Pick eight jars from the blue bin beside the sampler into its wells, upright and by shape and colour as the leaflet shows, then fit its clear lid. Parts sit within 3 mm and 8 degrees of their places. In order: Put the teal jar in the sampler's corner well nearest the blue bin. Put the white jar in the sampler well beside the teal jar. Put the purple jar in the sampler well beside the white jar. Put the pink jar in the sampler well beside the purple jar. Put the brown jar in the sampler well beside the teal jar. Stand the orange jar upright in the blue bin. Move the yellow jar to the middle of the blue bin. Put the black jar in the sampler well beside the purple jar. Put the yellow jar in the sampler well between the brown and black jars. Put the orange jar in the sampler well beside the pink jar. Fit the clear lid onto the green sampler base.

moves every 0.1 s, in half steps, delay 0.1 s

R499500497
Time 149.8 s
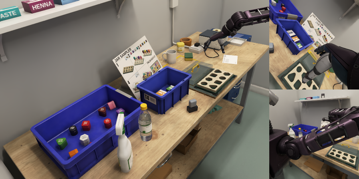C535 R598636531500600500412500548081t513490603i518589604m503590605r489590602l476588586e686589519

hold
Ri501500500r500491501l500498501
Rm501500500r500464495l502480506
Ri502500500m502500500r502447473l505455497
Rr502458456l506449473
Rl503469461
Rl502491469
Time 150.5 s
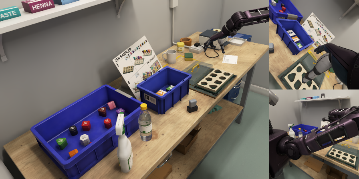C535 R598636531500600500412500548081t513490603i520589604m505590605r491536576l481542582e686589519

Rl500500489
Rr500500496l501500496
R499494497r500500498
R499484497r500500498e502488501
R499470497r500500499l500500499e502472501
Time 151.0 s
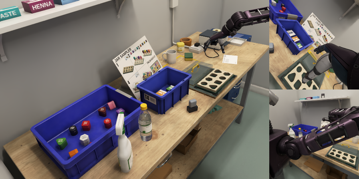C535 R598635531500600500412500548081t513489603i520589604m505590605r491533557l482533551e686589519

R501460498e502462501
R501450496e503458499
R499448497e503458499
R499456497e500460500
R499460497e502462501
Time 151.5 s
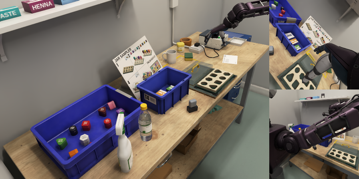C535 R598624531500600500412500548081t513489603i520589604m505590605r491533556l482533550e686579518

R499462497e501464503
R499458497e501462503
R501456498e502458501
R501454498e502458501
R499456497e502458501
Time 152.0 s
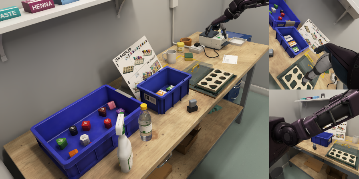C535 R598613531500600500412500548081t513489603i520589604m505590605r491533556l482533550e686568519

R499458497e500460500
R499460497e502462501
R499468497e501466503
R499482497e501476504
hold
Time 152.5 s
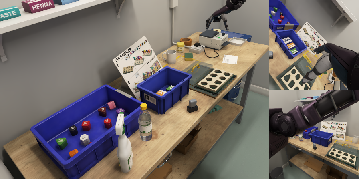C535 R598602531500600500412500548081t513489603i520589604m505590605r491533556l482533550e686557519

hold
R499498497
hold
hold
R499498496
R497502490492504504500
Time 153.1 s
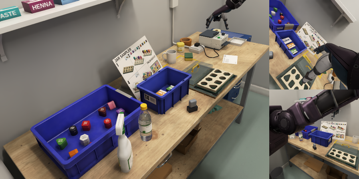C535 R598602531500600500412500548081t513489603i520589604m505590605r491533556l482533550e686555519

R492508480477510511500
R488514466460518518500e512524508
R483514456441526524500e516530510
R476510445422534531500e519542513
R471502442404542533500e522554516
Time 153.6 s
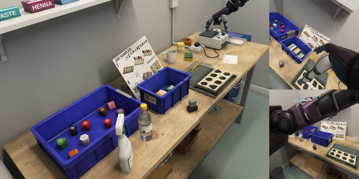C535 R595604524486595473419505558081t513489603i520589604m505590605r491533556l482533550e688560520

R470490445387550534500e525564515
R469478456371558532500e525572513
R469468475353564528500e523584512
R473464499341562522500e522588510
R479472525328562516500
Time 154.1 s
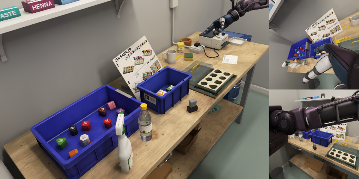C535 R586598510438518424443557560081t513489603i520589604m505590605r491533556l482533550e694576524

R484494547321558511500
R490522560316556507500
R495554564313550504500
R500584555316544501500
R502608537319540498500
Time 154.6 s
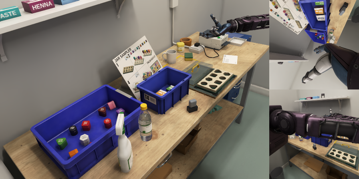C535 R582598526417447518445571456081t513489603i520589604m505590605r491533556l482533550e697601524

R503624510329536495500e494576481
R504624482344532493500
R503616461362530491500
R503604448377526488500e490554480
R503586442396520488500e491540482
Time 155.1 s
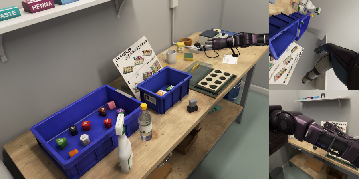C535 R584632529435536567424475440081t513489603i520589604m505590605r491533556l482533550e696623518

R504566444417516489500e494530485
R503548453437512491500e496522488
R501530465460508493500
R500514481479504495500
hold
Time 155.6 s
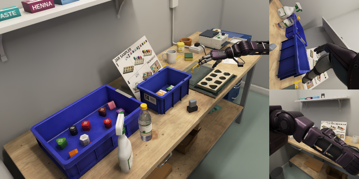C535 R585650515448579534415453478081t513489603i520589604m505590605r491533556l482533550e694632514

R499500497
hold
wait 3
R497498497
hold
hold
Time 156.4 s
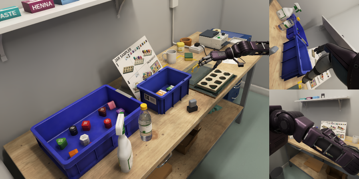C535 R585650514449580531414453480081t513489603i520589604m505590605r491533556l482533550e693632514

hold
B503501503
B512505512
B526511526
B538516538
B547520547
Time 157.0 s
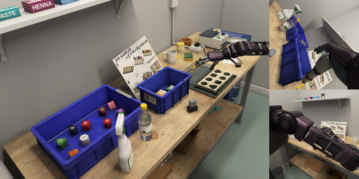C535 R578650511447580529415452477081t513489603i520589604m505590605r491533556l482533550e683632515

B551522551
B551523552
B545520545
B537516537
B524510524
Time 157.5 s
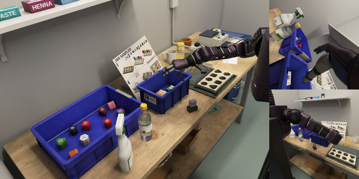C535 R529651495444580519420453462081t513489603i520589604m505590605r491533556l482533550e635632519

B511504512
B509501509
B519502517
B534504530
B546506541
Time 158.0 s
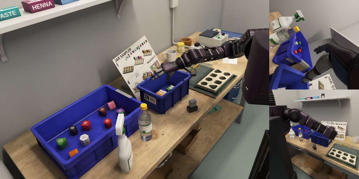C535 R516650488441580515424452456081t513489603i520589604m505590605r491533556l482533550e617632519

B554508547
B555508549
B553507547
B545506541
B534505531
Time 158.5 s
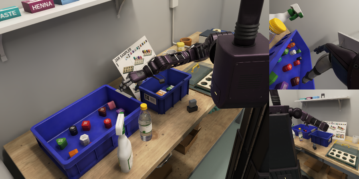C535 R473651470441580506432453444081t513489603i520589604m505590605r491533556l482533550e571632518

B521503519
hold
hold
hold
hold
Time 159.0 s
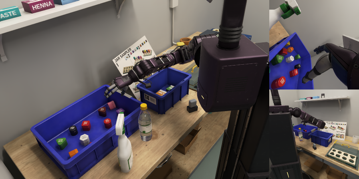C535 R461650462440580502435453440081t513489603i520589604m505590605r491533556l482533550e555632516

hold
hold
hold
hold
R501516492499496489500t500503501i500496501m500496500
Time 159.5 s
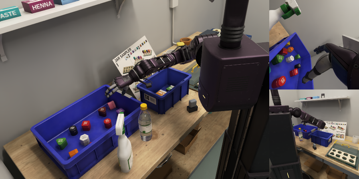C535 R461651462440580502435453440081t513489603i520589604m505590605r491533556l482533550e555632516

R494536485498494476500t500512501i500485501m500488500
R487562481494492462500m500488500
R486584478491490453500t500508501i500496500m500498500
R487594477491490446500t500509500i500498500m500496500r500501498l500500499
R489594475489492446500t500504500m500495500r500500499l501500500
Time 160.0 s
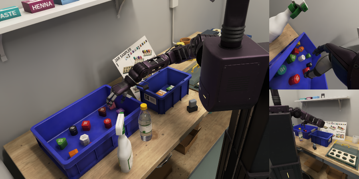C535 R460664459463593496429468437064t513501605i520575606m505579605r491533556l482533550e545630515

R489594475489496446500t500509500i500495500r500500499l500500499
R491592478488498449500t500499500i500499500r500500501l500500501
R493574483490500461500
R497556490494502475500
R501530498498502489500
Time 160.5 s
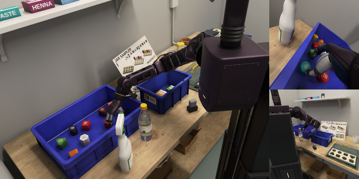C535 R458688453508599485423497436055t513506605i520573606m505574605r491534556l482533550e530637504

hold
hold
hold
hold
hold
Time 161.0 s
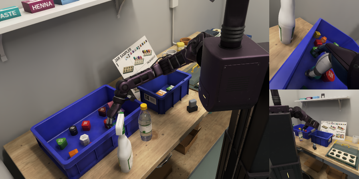C535 R458692453513598484423500437056t513505605i520574606m505574605r491534556l482533551e529639502

hold
R499482502503502503500
R497466508509506505500
R491474527517516512500
R484494541522522516500
R488514534521520513500
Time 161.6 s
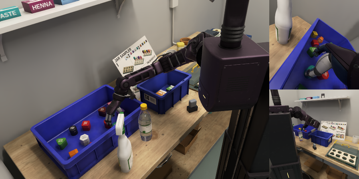C535 R457688456508599490419500441056t513505605i520574606m505574605r491534556l482533551e530637505

R495526515514514509500
R499520502507506504500
hold
hold
hold
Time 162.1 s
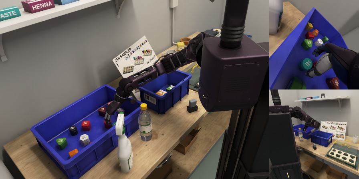C535 R455691461500600500413500450056t513505605i520574606m505574605r491534556l482533551e532638505

hold
hold
R501500498
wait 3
R501516496
R499532496
R501534496
R501526496500502500500
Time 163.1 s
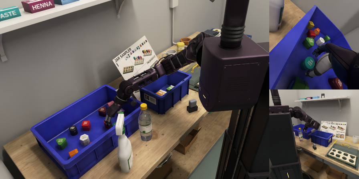C535 R455696461500600500413500450056t513505605i520574606m505574605r491534556l482533551e532639504

R501518498
R501510498
R501504498
hold
hold
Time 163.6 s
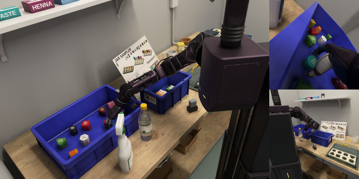C535 R455700461500600500413500451056t513505605i520574606m505574605r491534556l482533551e532641502

Rt500503500i500496500m500495500
hold
Rm500495500
Rt500503500i500496500m500495500
Ri500496500m500495500
Rt500503500i500496500m500495500
